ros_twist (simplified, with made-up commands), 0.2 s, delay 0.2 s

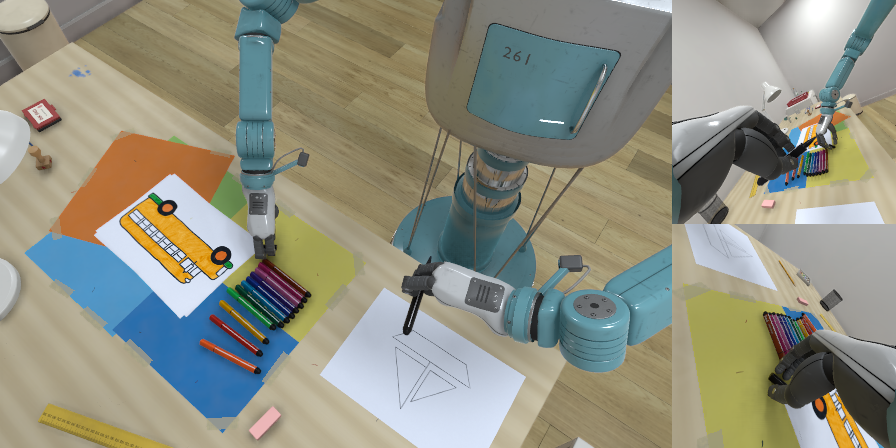R 444 -384 17, 1 0 -100, 94 34 1, 19, tips 15 30 124, 21 64 126, 4 64 125. L 532 -58 247, -19 -50 -84, -16 86 -48, 6, tips 15 -36 124, 22 -56 125, 4 -57 125. Camera 850 -40 875, -49 -23 -84, -40 92 -2

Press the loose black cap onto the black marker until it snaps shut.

right_twist: {linear: {x: -0.002, y: -0.001, z: 0.000}, angular: {x: 0.00, y: 0.00, z: 0.00}}
right_gripper: {position: 0.020}
right_thumb: {thumb_x: 0.000, thumb_y: 0.000, thumb_z: 0.000}
right_index: {index_x: 0.000, index_y: 0.000, index_z: 0.000}
right_middle: {middle_x: 0.000, middle_y: 0.000, middle_z: 0.000}
left_twist: {linear: {x: 0.000, y: 0.000, z: 0.000}, angular: {x: 0.00, y: 0.00, z: 0.00}}
left_gripper: {position: 0.000}
left_thumb: {thumb_x: 0.007, thumb_y: -0.001, thumb_z: -0.001}
left_index: {index_x: 0.000, index_y: 0.000, index_z: 0.000}
left_middle: {middle_x: 0.000, middle_y: 0.000, middle_z: 0.000}
